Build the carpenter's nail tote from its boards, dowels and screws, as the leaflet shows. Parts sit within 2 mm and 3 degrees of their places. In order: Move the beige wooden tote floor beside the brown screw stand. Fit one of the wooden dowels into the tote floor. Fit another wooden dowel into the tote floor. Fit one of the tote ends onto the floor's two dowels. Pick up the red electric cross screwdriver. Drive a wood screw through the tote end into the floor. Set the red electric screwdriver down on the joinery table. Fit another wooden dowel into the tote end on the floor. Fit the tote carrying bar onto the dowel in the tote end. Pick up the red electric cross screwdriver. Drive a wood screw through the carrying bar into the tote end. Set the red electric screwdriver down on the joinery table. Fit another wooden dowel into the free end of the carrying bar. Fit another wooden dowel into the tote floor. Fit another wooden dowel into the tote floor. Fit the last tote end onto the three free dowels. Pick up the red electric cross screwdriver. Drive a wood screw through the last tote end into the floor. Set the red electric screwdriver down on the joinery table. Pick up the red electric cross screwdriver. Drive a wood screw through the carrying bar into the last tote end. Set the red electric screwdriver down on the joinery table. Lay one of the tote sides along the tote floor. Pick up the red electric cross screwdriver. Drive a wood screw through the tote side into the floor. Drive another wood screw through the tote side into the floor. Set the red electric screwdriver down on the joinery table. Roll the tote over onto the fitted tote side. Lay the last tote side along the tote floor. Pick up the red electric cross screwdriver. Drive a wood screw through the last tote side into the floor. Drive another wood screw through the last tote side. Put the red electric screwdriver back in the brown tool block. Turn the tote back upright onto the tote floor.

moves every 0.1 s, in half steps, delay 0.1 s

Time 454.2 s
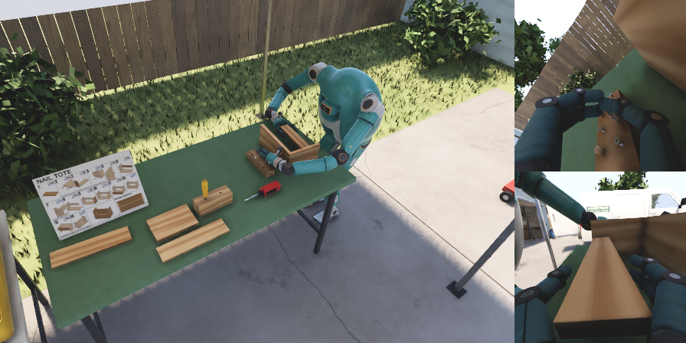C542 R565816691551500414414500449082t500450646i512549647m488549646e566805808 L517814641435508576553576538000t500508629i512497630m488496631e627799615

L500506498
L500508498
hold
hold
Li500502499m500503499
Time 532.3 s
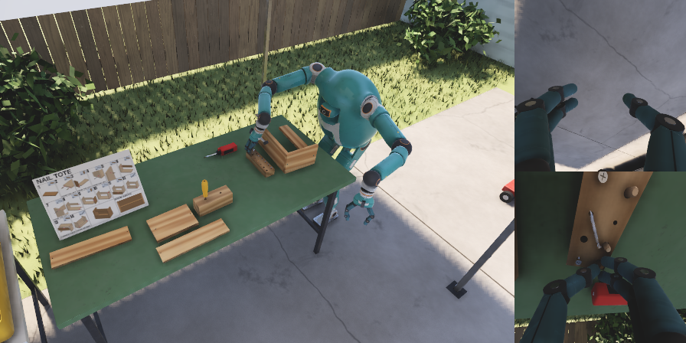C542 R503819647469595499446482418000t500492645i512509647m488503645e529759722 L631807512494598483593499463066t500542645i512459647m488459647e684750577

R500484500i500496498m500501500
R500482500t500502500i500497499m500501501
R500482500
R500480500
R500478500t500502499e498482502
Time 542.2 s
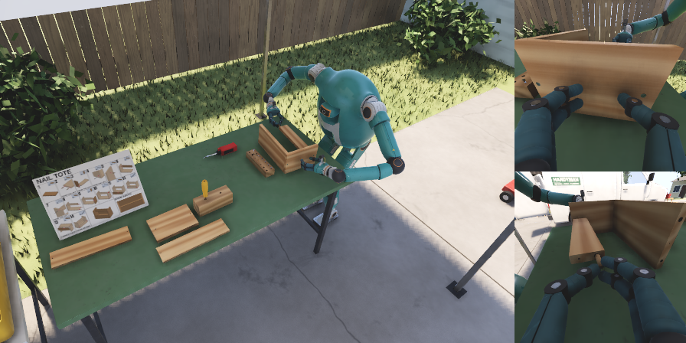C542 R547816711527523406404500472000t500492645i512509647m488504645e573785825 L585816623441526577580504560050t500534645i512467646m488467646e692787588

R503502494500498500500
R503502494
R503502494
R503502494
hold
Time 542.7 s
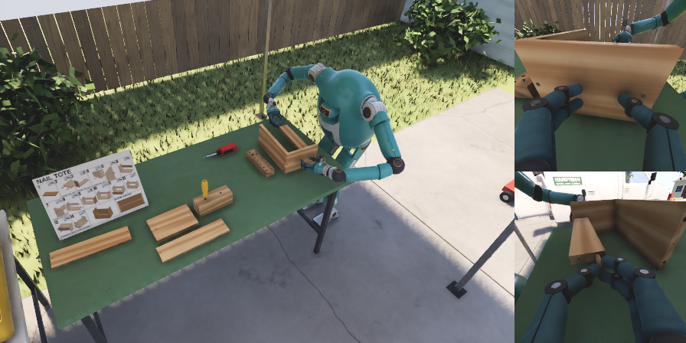C542 R548816710528523407404500471000t500492645i512509647m488504645e572786825 L585816623441526577580504560050t500534645i512467646m488467646e692787588

hold
hold
hold
Rt500502499i500497499
Rt500501500i500499500
Rt500499500i500501500m500501500
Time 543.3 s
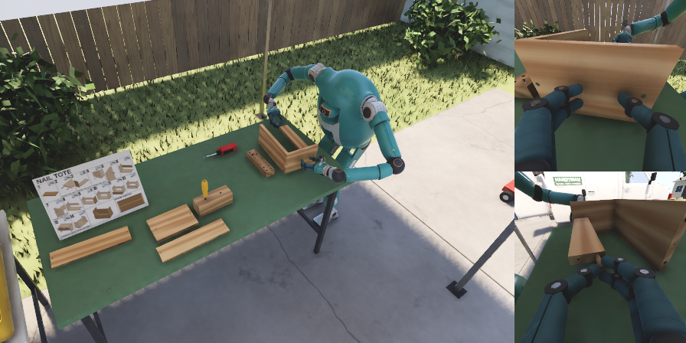C542 R548816709528523407404500471000t500492645i512510647m488504645e572786824 L585816623441526577580504560050t500534645i512467646m488467646e692787588

Rt500498500i500502500m500503500
Rt500497500i500503500m500504500
Rt500496500i500504500m500505500
Rt500492500i500507500m500509501
Ri500505500m500509501
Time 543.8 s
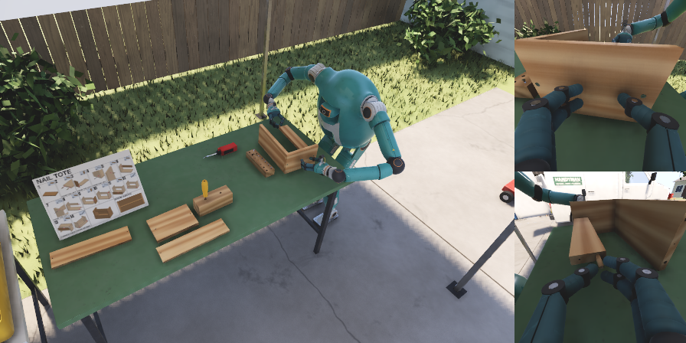C542 R548816709528523407404500471009t500486646i512514647m488510645e572786825 L585816623441526577580504560050t500534645i512467646m488467646e692787588

hold
hold
hold
hold
R497500504t500492500i500508499m500509500
R494500509t500484500i500516499m500517500
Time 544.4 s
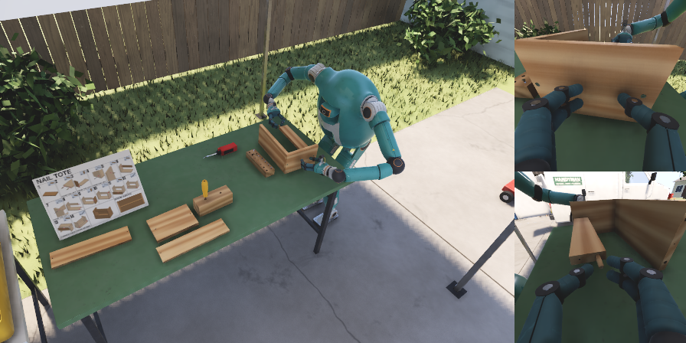C542 R548816709528523407404499471021t500480646i512518647m488518646e572786825 L585816623441526577580504560050t500534645i512467646m488467646e692787588

R494500513
R494500513i500510500
R494498513m500504500
R490496510
R484494501502492500500
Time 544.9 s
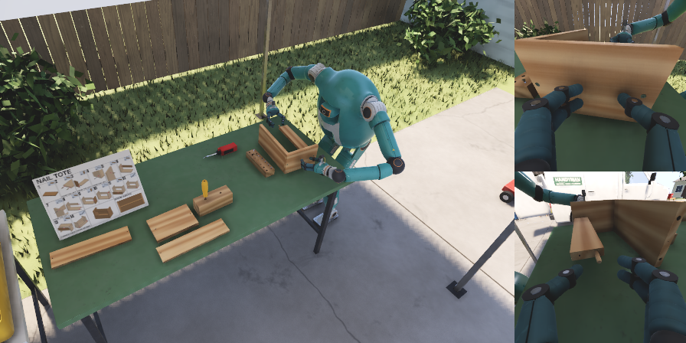C542 R546816713528523407404499471050t500466646i512533647m488533646e573785826 L585816623441526577580504560050t500534645i512467646m488467646e692787588

R475496492502484500500
R468498484502478500500
R469496482504478501500
R476496484504482501500
R484498485502488500500e464498474
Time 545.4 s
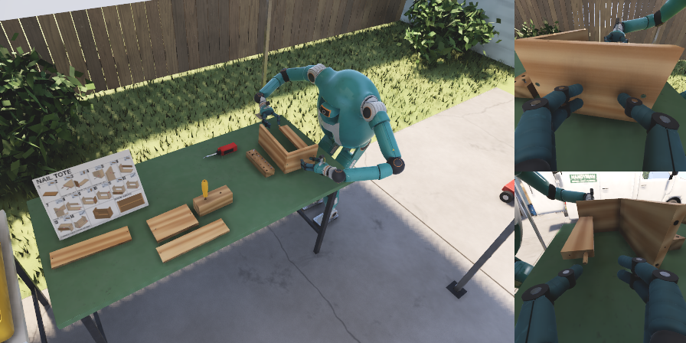C542 R539815709544525414411500455050t500466646i512533647m488533646e561786817 L585816623441526577580504560050t500534645i512467646m488467646e692787588

R493500491
hold
hold
R500500500
hold
R501502494 L500500502
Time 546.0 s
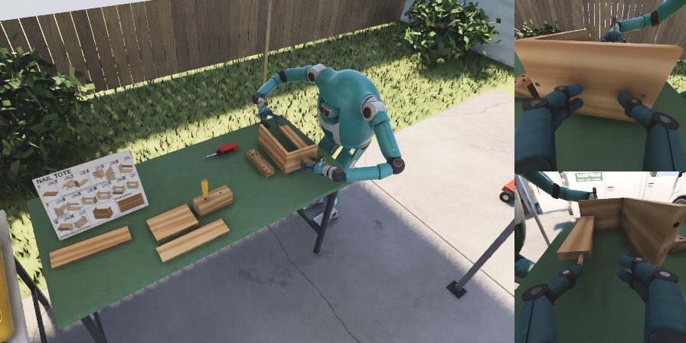C542 R538815708546526415412500453050t500466646i512533647m488533646e558786815 L585816623441526577580504560050t500534645i512467646m488467646e692787588

R502502490 L497500504
L497500504
L497500504
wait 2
R500500498
hold
L497500504
R503500492 L496500510
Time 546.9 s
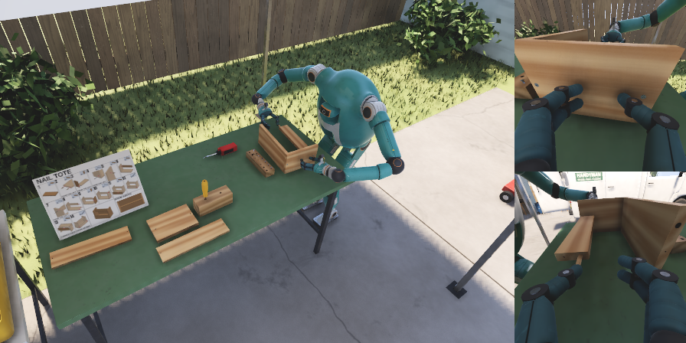C542 R539815707546526415412500453050t500466645i512533647m488533646e558786815 L584816624441526577580504560049t500534645i512467646m488467646e691787588

R506500487500500500500 L493500515
R509500483 L491500519t500501501
R509500481 L488500522t500502501
R512500478 L485500526t500504502
R515500474t500497502 L483500528
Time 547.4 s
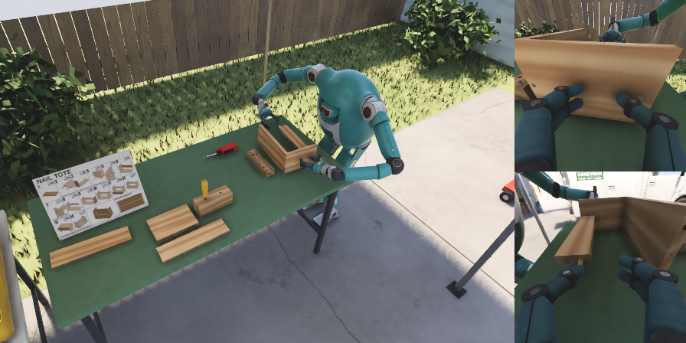C542 R539815705547526415412500452047t500469644i512533647m488533646e557787813 L584816625442526577580504559046t500530644i512467646m488467646e690787588

R517500472t500495502 L482500531t500507503
R520500469t500494503 L482500535t500509503
R520500465t500492504 L481500539t500511504
R523498463t500490504 L478498543t500514505e488508500
R500500500500500500500t500490505i500499500 L500500500500500500500t500517506
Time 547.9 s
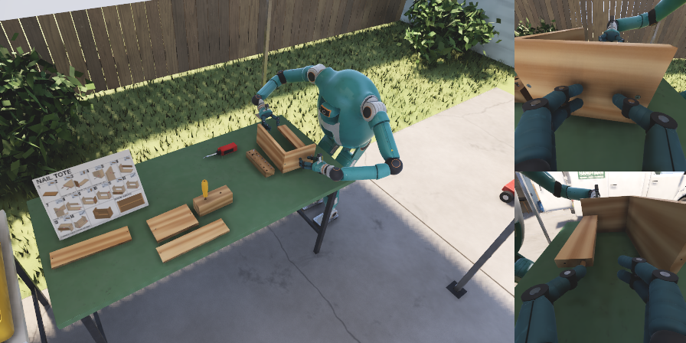C542 R540815704548527416413500450044t500472642i512533647m488533646e556787812 L583816626443527577581504559039t500524641i512467646m488467646e689787587

Rt500488506 Lt500523507
R501502494t500492503 Lt500519504
Rt500499501 Lt500507501
hold
Rt500502500 Lt500503499
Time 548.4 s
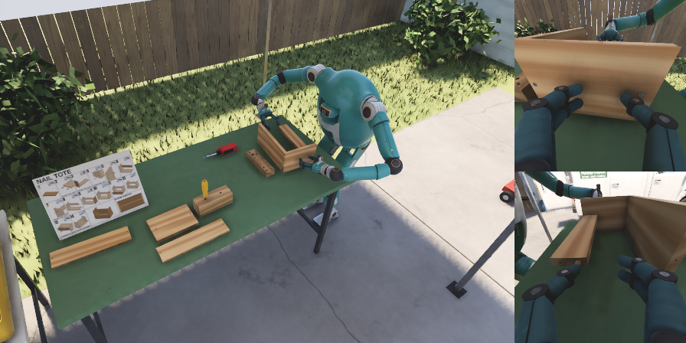C542 R539815705549527417414500449053t500463647i512532647m488533646e556787812 L583816625444527578582504558054t500538647i512467646m488467646e689787587

Rt500502499 Lt500502499
R503500494t500502499
R500502498t500502499 L500500502t500501500
R500502500t500502500 L502500498
R497500504 L503500496t500500501
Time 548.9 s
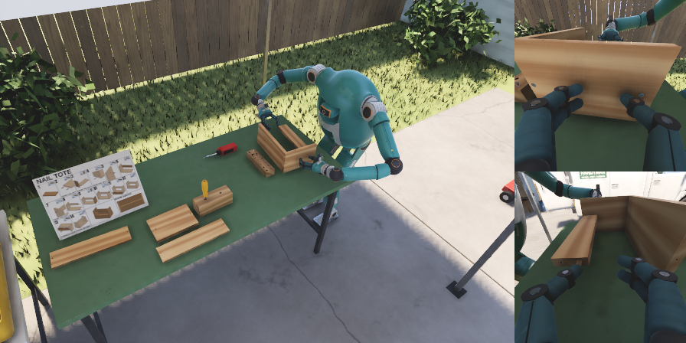C542 R540815705548527417414500450051t500465645i512532647m488533646e556787812 L583816625443527578581504558054t500538646i512467646m488467646e689787587

R497500506 L503500492t500499500
R497502508t500501500 L504500490t500497499
R497502506 L503500492t500496499
R497500504
hold
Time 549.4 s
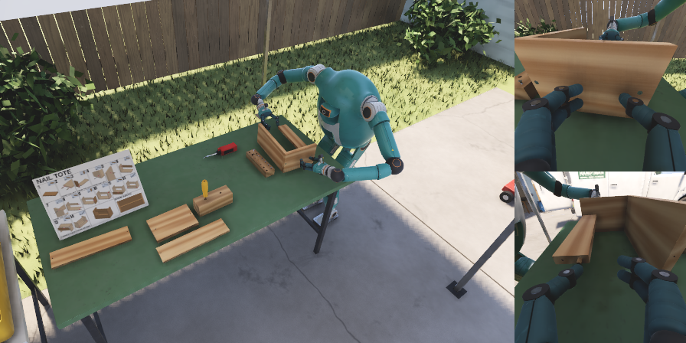C542 R539815706548527416413500450049t500466646i512532647m488533646e557787813 L584816624443527577581504558050t500535645i512467646m488467646e690787587

hold
L502500498
L506496489
L512490476
L521488463
L528490454
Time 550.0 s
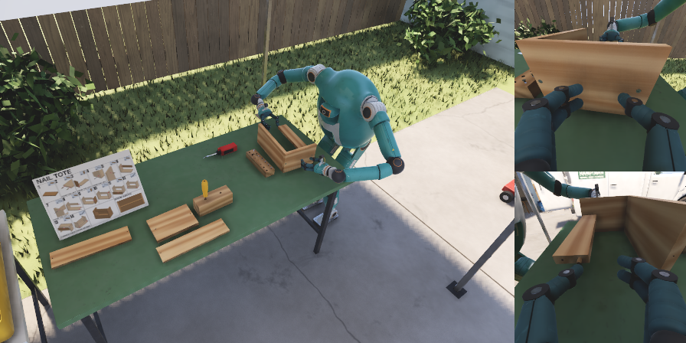C542 R539815706548527416413500451049t500466646i512532647m488533646e557787813 L586815620443527577581504559050t500534645i512467646m488467646e692785587

L533494451
L530498452
L525500462
L519500473
L511500486
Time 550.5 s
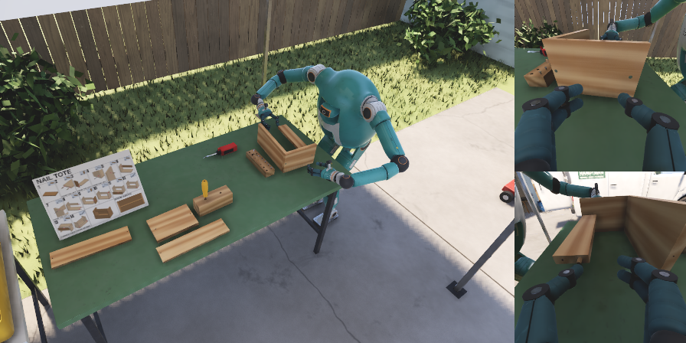C542 R539815706548527416413500451049t500466646i512532647m488533646e557787813 L594813609443527577581504559050t500534645i512467646m488467646e696782587

L503502494
hold
hold
R494484509502500500500t500499500i500501500
R487466514504500503500
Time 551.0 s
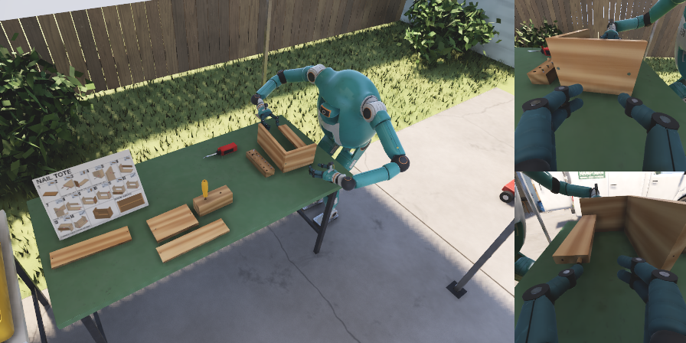C542 R539815706548527416413500451049t500466646i512532647m488533646e556786814 L595814607443527577581504558050t500534645i512467646m488467646e696782587

R489442492513500508500
R497422461522500512500
R500408441528500515500e433404474
R501408435530502515500e431402462
R501412437528502515500e438426449
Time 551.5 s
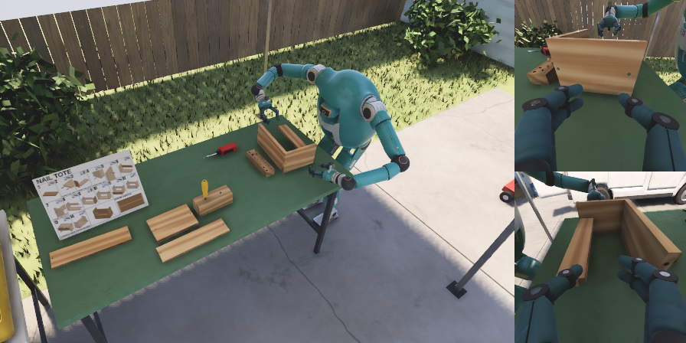C542 R537797699544546423413500450050t500466646i512533647m488533646e543765810 L594813607443527577581504558050t500534645i512467646m488467646e696782587

R503418438528502513500e440450435
R501428437528502515500
R501444435528502515500
R501454433530502515500
R503462434531500518500
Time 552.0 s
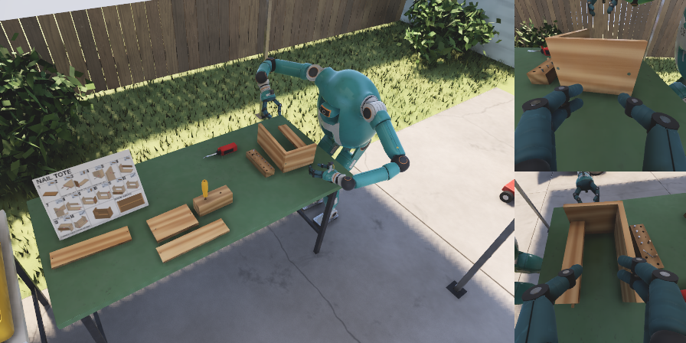C542 R538779682535570438412501452050t500466646i512533647m488533646e528755787 L594814607443527578581504558050t500534645i512467646m488467646e696782587

R504470432531500518500
R504480430533502518500
R504492428533502518500
R504504428531502518500
R502520427531500518500
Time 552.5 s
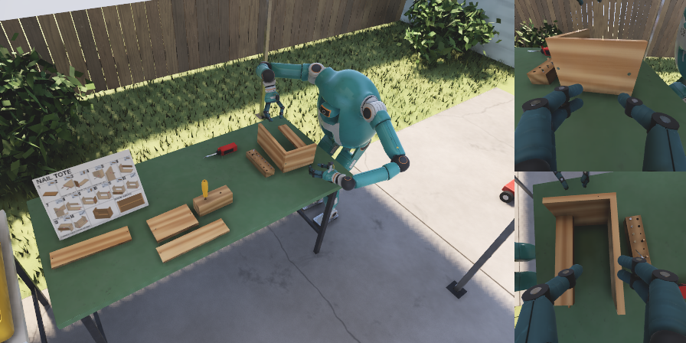C542 R539774664521591463412501453050t500466646i512533647m488533646e521747752 L594814607443527578581504558050t500534645i512467646m488467646e696782587

R502534427533500518500
R504542428533502518500
R504546428531502520500
R504542440526500517500
R503532456520500512500
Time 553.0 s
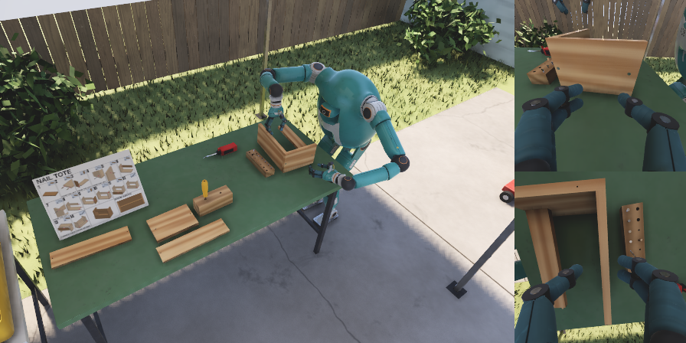C542 R539785645505600492411501454050t500466646i512533647m488533646e529743720 L594814607443527578581504558050t500534645i512467646m488467646e696782587

R502518476511500508500
hold
hold
R500520500
R500538498500500500500
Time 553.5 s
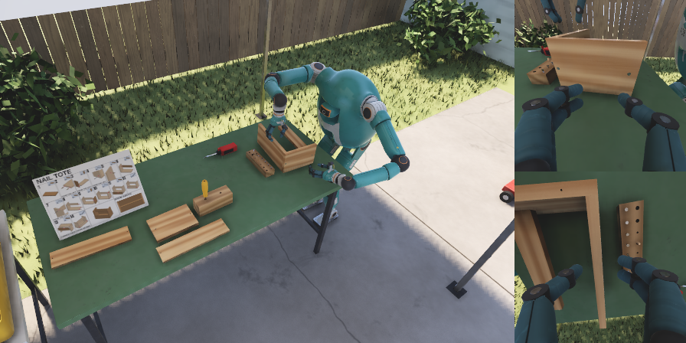C542 R539788641500600499411499454050t500466646i512533647m488533646e531743715 L594813607443527577581504558050t500534645i512467646m488467646e696782587

R503548496e500518500
R502550498500500502500
R502548498
R502544500
R500538500
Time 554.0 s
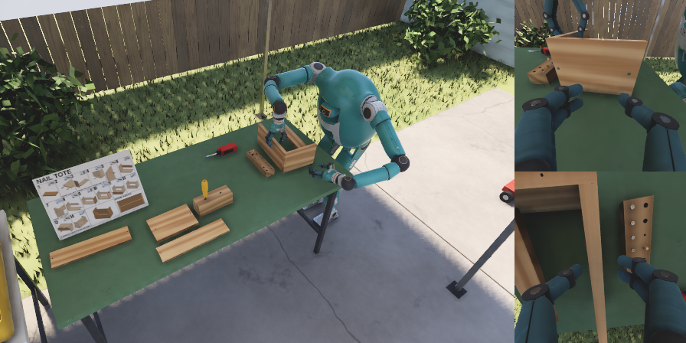C542 R540801640499600499411499454050t500466646i512533647m488533646e531749715 L595814607443527577581504558050t500534645i512467646m488467646e696782587

R500534500
R500520500
hold
hold
Rt500504500i500496500m500496500
